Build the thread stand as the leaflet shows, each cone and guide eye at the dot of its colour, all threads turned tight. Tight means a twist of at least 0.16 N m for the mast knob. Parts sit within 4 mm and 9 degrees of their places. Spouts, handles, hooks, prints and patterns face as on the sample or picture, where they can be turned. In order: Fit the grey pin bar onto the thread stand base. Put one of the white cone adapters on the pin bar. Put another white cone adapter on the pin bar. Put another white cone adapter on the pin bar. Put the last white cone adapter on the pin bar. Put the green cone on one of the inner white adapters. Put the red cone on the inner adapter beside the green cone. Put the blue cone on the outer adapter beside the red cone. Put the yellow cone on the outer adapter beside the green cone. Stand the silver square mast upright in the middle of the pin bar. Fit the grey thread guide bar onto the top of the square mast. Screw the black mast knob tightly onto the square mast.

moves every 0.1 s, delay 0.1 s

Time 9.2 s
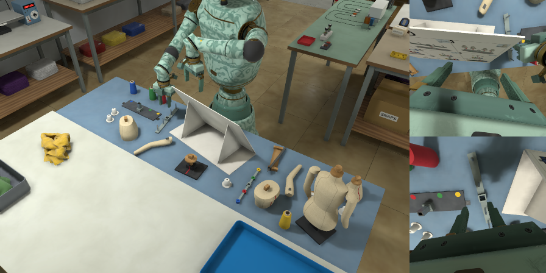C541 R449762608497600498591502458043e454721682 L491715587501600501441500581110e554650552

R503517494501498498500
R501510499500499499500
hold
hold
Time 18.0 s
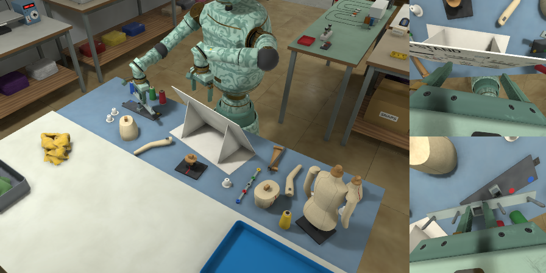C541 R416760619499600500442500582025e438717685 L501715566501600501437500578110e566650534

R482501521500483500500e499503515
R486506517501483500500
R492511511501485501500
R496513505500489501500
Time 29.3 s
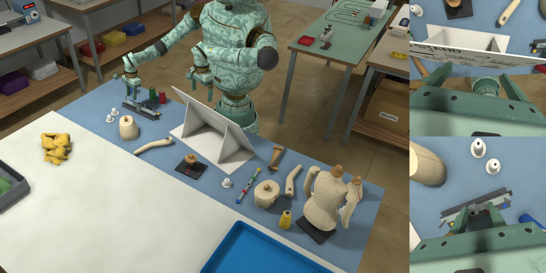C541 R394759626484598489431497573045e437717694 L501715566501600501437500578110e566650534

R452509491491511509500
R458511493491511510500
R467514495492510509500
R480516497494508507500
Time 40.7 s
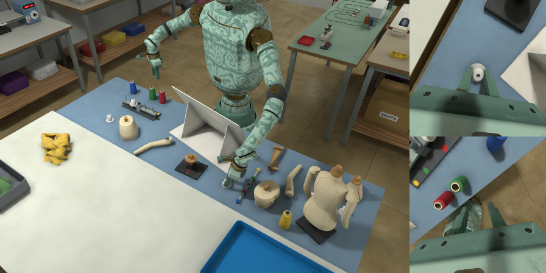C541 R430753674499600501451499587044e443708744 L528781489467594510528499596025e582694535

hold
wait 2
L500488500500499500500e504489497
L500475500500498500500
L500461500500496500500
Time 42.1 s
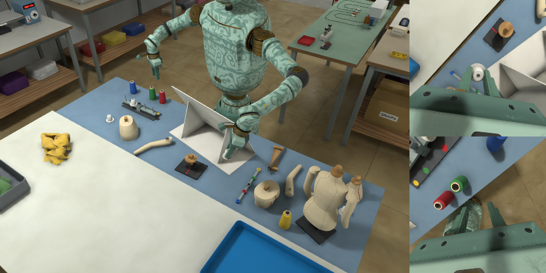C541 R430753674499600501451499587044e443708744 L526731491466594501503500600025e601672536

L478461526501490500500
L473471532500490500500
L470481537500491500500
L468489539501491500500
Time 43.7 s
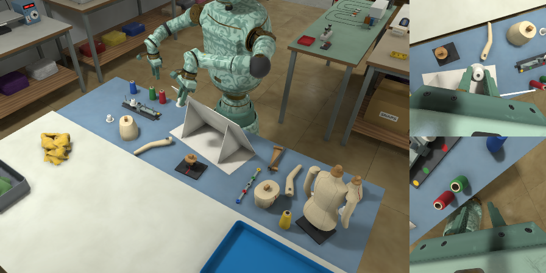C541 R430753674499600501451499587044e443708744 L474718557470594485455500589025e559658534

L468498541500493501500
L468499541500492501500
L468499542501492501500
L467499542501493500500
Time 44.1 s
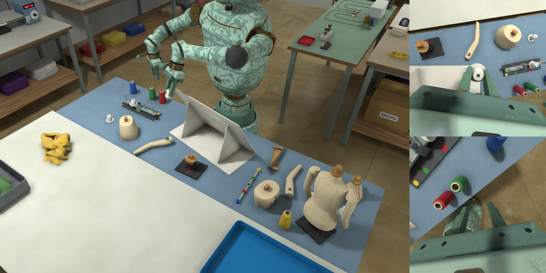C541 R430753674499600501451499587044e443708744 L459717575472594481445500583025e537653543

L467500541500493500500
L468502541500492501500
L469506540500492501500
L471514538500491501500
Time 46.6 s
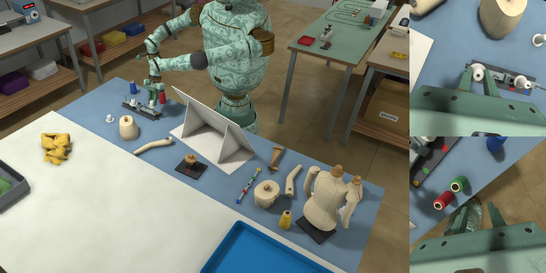C541 R429753674499600501451499587044e443708744 L431761612483594471414500551025e499683593

L501508501e503513500
L500512500e502514503
L500516500
L500518500
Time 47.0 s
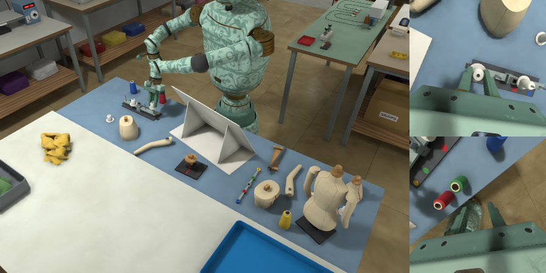C541 R430753674499600501451499587044e443708744 L432764612483594471414500551025e500688593

L500515500
L500511500
L500509500
L501507500
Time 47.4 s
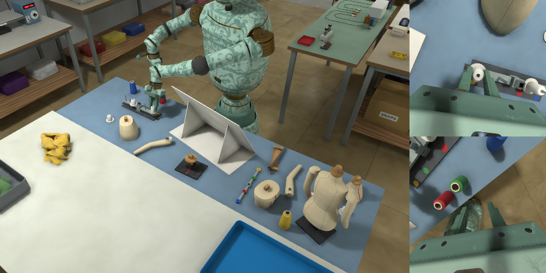C541 R429753674499600501451499587044e443708744 L431771612483594471414500551025e500692597

L501504500
hold
hold
L500499500500500500519
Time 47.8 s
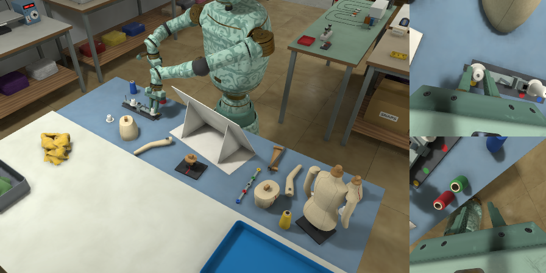C541 R429753674499600501451499587044e443708744 L431773612483594471414500551025e501694597

hold
hold
hold
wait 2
L501491500
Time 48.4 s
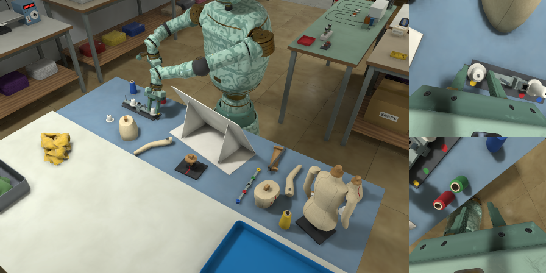C541 R429753674499600501451499587044e443708744 L431773612483594471414500551044e501694597

L501482501
L501472501
L501464500
L500461500
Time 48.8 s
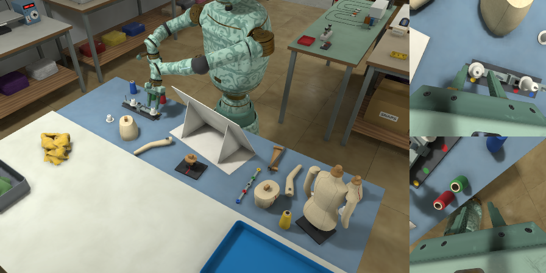C541 R429753674499600501451499587044e443708744 L432764612482594471414500551044e500689594

L500464500e498475491
L501472501
L501481501
L501490500
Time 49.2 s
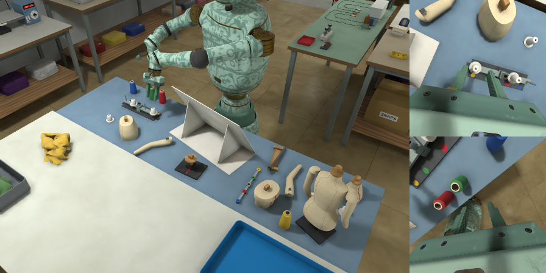C541 R429753674499600501451499587044e443708744 L432750612483594471414500551044e499679589

hold
hold
L500500500
hold
B503504500
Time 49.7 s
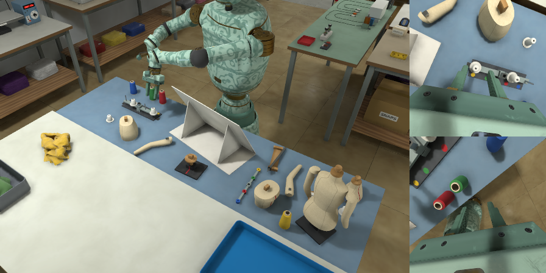C541 R429753674499600501451499587044e443708744 L432749612483594471414500551044e499678589

B508511500
B513518500
B517525501
B521529501
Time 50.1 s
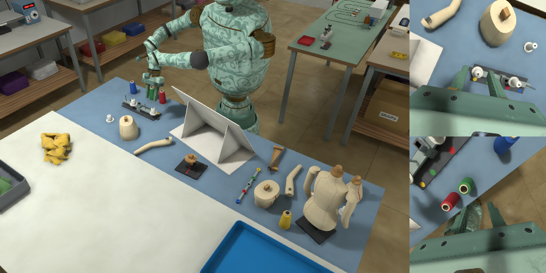C541 R430753665499600500451499587044e444708735 L432749603483594471414500551044e500678580

B523531501
B523532501
B521531501
B518527500
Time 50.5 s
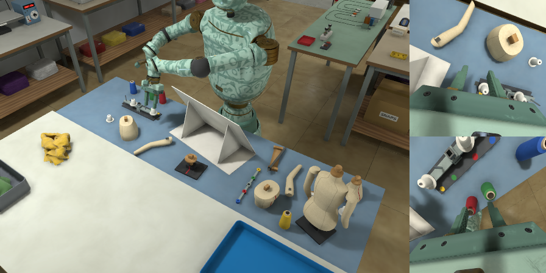C541 R431753649499600501450499587044e444708722 L433749588483594471414500551044e501678567

B515521500
B510514500
B505506500
hold
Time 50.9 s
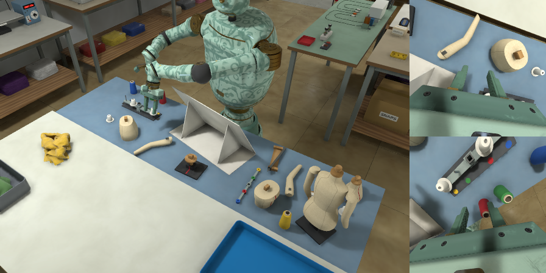C541 R432753639499600501450499587044e445708709 L434749577483594471414500551044e502678555

hold
hold
hold
hold
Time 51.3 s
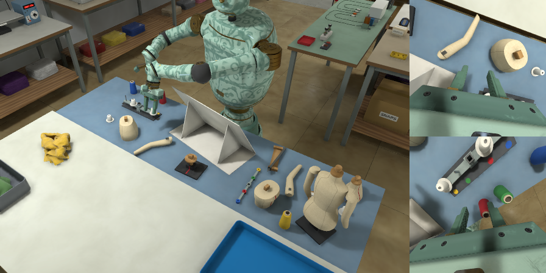C541 R432753640499600501450499587044e445708710 L434749578483594471414500551044e502678555

hold
R491501495499502502500
R480503489499504504500
R468504483498505505500
R460505479498507507500
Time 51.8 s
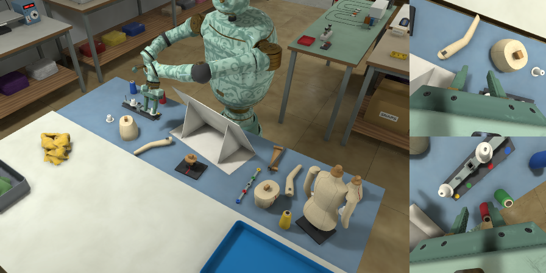C541 R425754636495600500454498589044e444711705 L434749578483594471414500551044e502678555

R456506476497508508500e498519470
R455507475497508509500e500520467
R454507475497508509500
R454506475497508509500
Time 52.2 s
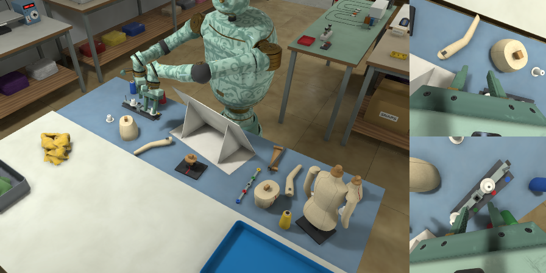C541 R408757628486599497463497593044e443717694 L434749578483594471414500551044e502678555

R454506475497508510500
R454506474497509510500
R454506474497509509500
R455506475497508509500
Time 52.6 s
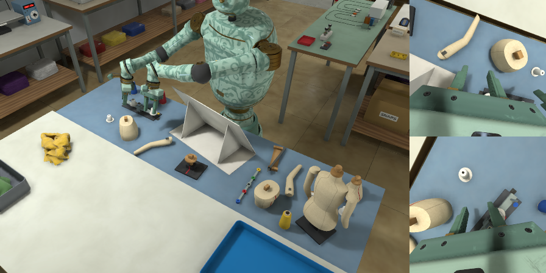C541 R388760617473596496476497597044e441720679 L434749578483594471414500551044e502678555

R460509479497507510500
R467512483497507509500
R480514490497506507500
R491514496498504506500
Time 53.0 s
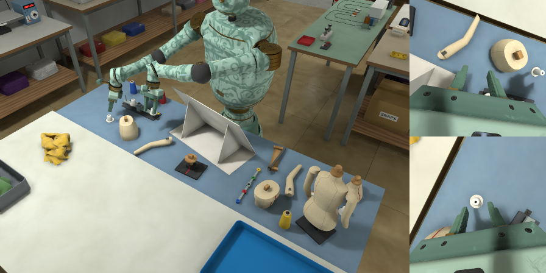C541 R369765607461592497489499599044e438717663 L434749578483594471414500551044e502678555

R497509499
hold
hold
R501499500499500500500
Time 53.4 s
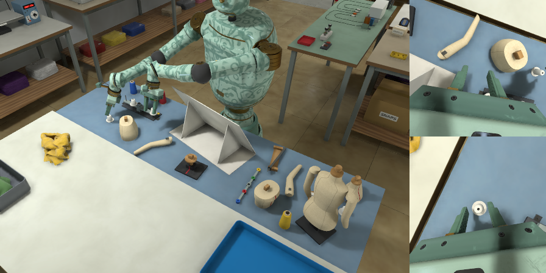C541 R367769607457590497491499600044e439718663 L434749578483594471414500551044e502678555

hold
R501501501
R500508501
R500515500
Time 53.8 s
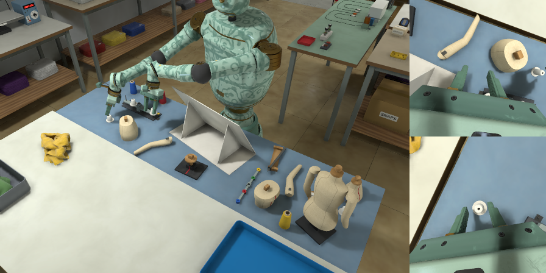C541 R367769607457590496491500600044e439718663 L434749578483594471414500551044e502678555

R501519499
R501519500
R501516501
R500511501
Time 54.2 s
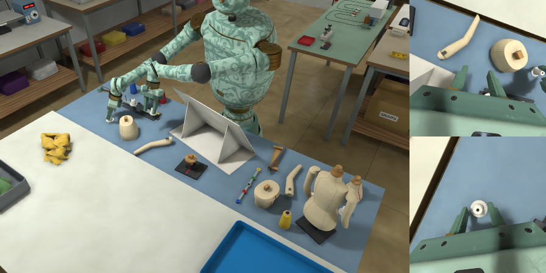C541 R367777607457590496491500600044e440719662 L434749578483594471414500551044e502678555

R500506500
hold
hold
R501498500500501500460
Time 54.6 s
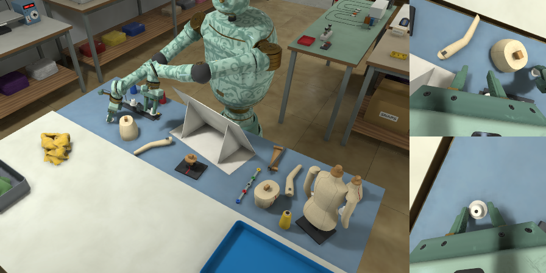C541 R367780607457590496491500600044e440720661 L434749578483594471414500551044e502678555

R501499500500501500460
R500499500500500500471
hold
hold
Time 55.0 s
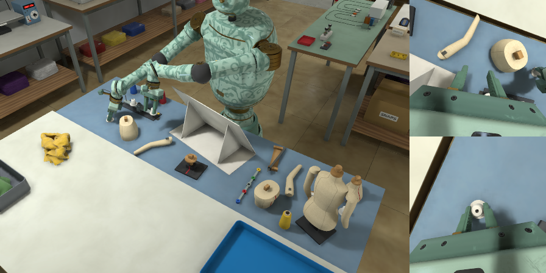C541 R367780607457590496492500600025e440720661 L434749578483594471414500551044e502678555

hold
R501490500
R501479501500502500500
R504471507500504500500
R507468515500507500500
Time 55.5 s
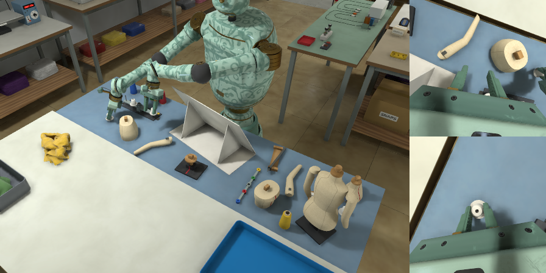C541 R367776607457590497493500600025e440719662 L434749578483594471414500551044e502678555

R512473527500508500500
R517480537500509500500e507509534
R519483542500509500500e510508537
R520483543501509499500
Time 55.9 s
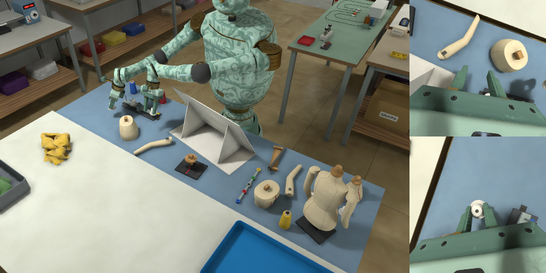C541 R373764618456590501504501600025e441721674 L434749578483594471414500551044e502678555

R520482543501509499500
R519484542501509499500
R517491536501508499500
R514500528501507499500
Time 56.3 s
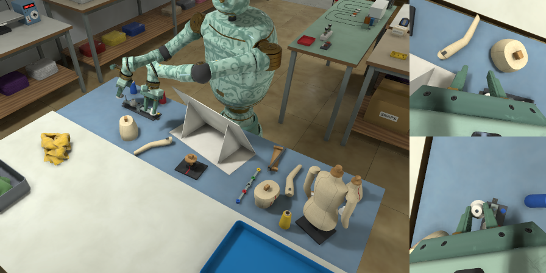C541 R381756636457590507517501599025e445722690 L434749578483594471414500551044e502678555

R508508517500506500500
R504512507500504500500
R501508502
R501503501500501500500
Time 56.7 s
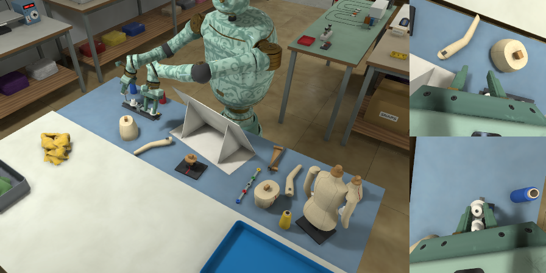C541 R385759643458590511525500597025e448722697 L434749578483594471414500551044e502678555

hold
hold
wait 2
R501499499
hold
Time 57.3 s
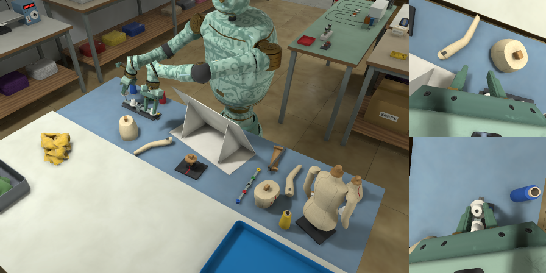C541 R385760644458590511526500597025e448722697 L434749578483594471414500551044e502678555

hold
hold
R500506500
R500513500
R501517500
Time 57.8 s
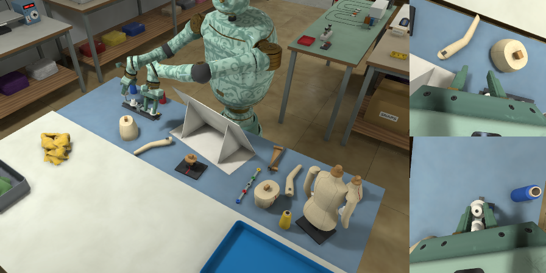C541 R385762643458590511526500597025e449723696 L434749578483594471414500551044e502678555

R501518500
R501516500500500500500
R500513500
R500510500
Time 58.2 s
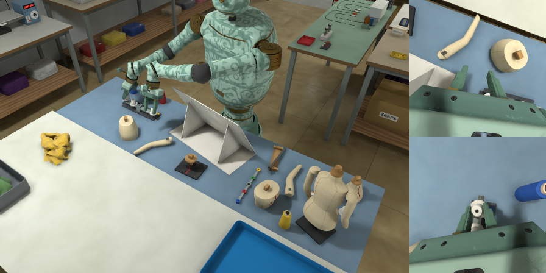C541 R385768643458590511526500597025e450724696 L434749578483594471414500551044e502678555

R501508500
R501504500
hold
hold
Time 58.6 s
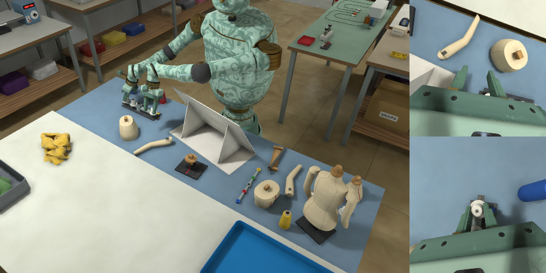C541 R385772643458590511526500597025e451724696 L434749578483594471414500551044e502678555

R501500500500500500519
hold
hold
hold
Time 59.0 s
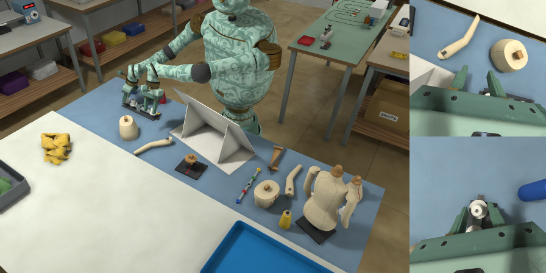C541 R385772643458590511526500597044e451725696 L434749578483594471414500551044e502678555

hold
hold
R500489501 L502491500
R500478501500498499500e497497501 L504481500
R500473500501493497500 L511473497
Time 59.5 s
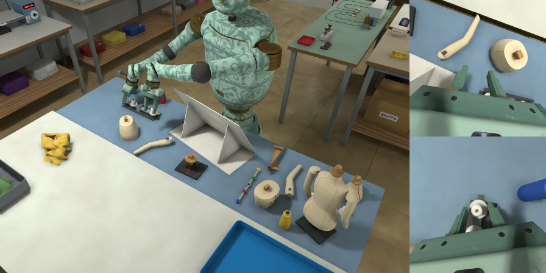C541 R385769643458590511525500597044e450724696 L434746578483594471414500551044e502675553

R501473500502488495500 L519469496
R501476500502486493500 L527467493
R501480499501485492500 L533469492
R502482499501484492500 L535470492
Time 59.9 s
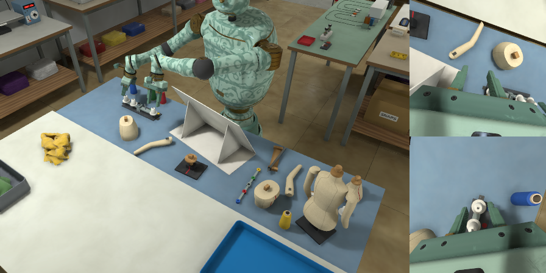C541 R386759643463593507510497599044e447720698 L442735576482594471414500551044e505667545

R502483500502484493500 L536469491
R501483500502485493500 L536469491
R502482500501485493500 L536470491
R502482500501484493500 L534472492
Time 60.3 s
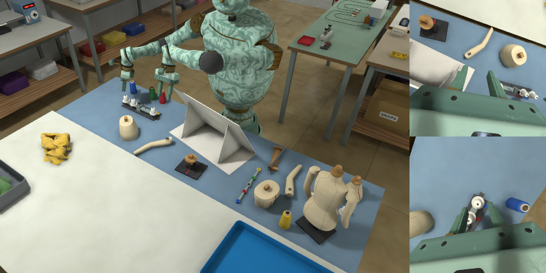C541 R386752643473596502486494599044e443715699 L457721572482594471414500551044e513653534

R502482500502484492500 L531474493
R502483500502485492500 L524480495
R501482500502485493500e491491495 L517486496
R501483501502484493500e491491494 L509493498
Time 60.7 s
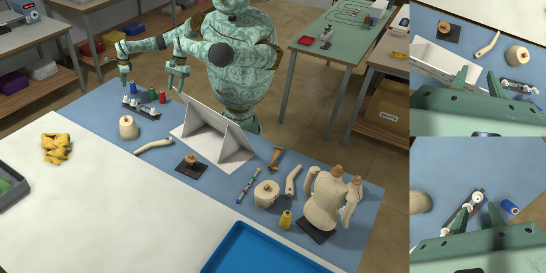C541 R387743643486599499460495591044e438708698 L471710569483594471414500551044e522641527

R502483500502484493500
R502483501501486493500 L500499500500500499500
R502485501501488494500
R501490501501492496500
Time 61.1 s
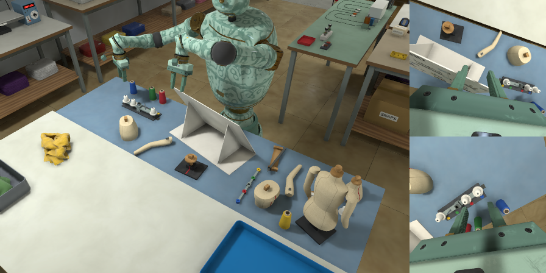C541 R388736643497600499440498580044e434703696 L472709568484594471414501551044e523641527

hold
hold
hold
hold
hold
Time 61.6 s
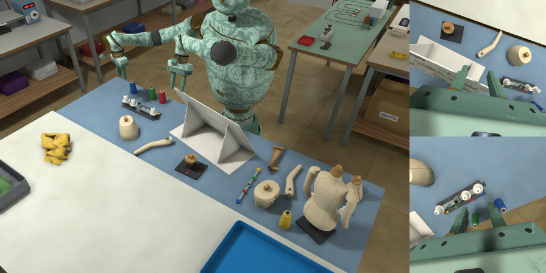C541 R388735644499600500436499577044e433702695 L472709568484594471414501551044e523641527

B499503503
B499509508
B498516514
B496523520
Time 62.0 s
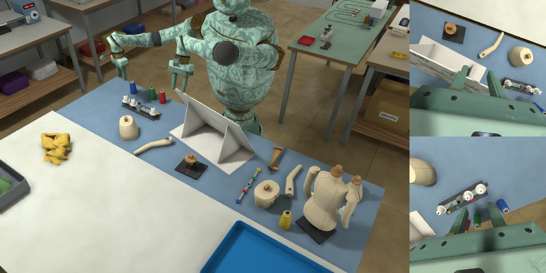C541 R390735639499600500435500576044e434702693 L475709566484594470413501550044e525641526

B495529526
B494534532
B493539536
B491544540
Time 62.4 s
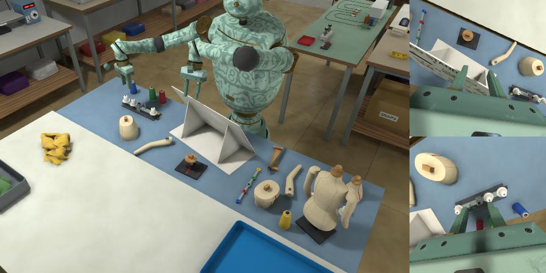C541 R400735616499600500429500570044e439702676 L492709550487594469409501542044e543641516

B490549545
B490553549
B489557552
B488560554
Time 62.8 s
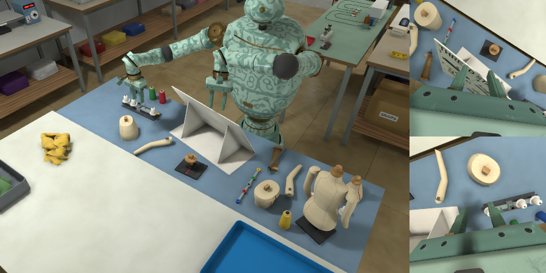C541 R423735581499600500419499559044e452702646 L522709528491594468404501529044e576641502

B487562556
B487564558
B487565560
R501499500 B487565560
